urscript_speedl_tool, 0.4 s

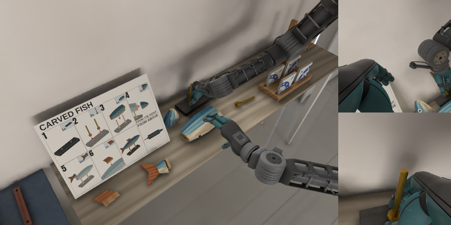R 97 876 854, -42 91 -4, -9 0 100, 25, tips 16 27 124, 24 66 124, 7 69 125, -10 40 61. L 171 736 565, -43 71 56, 42 71 -57, 96, tips 15 12 123, 21 -106 124, 4 -106 125, -13 -107 122. Base. Camera 1716, 0 75 66, 100 0 0

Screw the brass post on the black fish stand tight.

speedl(in_tool([0.003, -0.004, 0.000, 0.88, -0.01, -1.93]), a=5) # right
rq_move(189) # right
set_thumb([0.000, 0.000, 0.000]) # right
set_index([0.000, 0.000, 0.000]) # right
set_middle([0.000, 0.000, 0.000]) # right
set_ring([0.000, 0.000, 0.000]) # right
speedl(in_tool([0.000, 0.000, 0.000, 0.00, 0.00, 0.00]), a=5) # left
rq_move(0) # left
set_thumb([0.000, 0.000, 0.000]) # left
set_index([0.000, 0.000, 0.000]) # left
set_middle([0.000, 0.000, 0.000]) # left
set_ring([0.000, 0.000, 0.000]) # left
set_base([0.000, 0.000, 0.000])
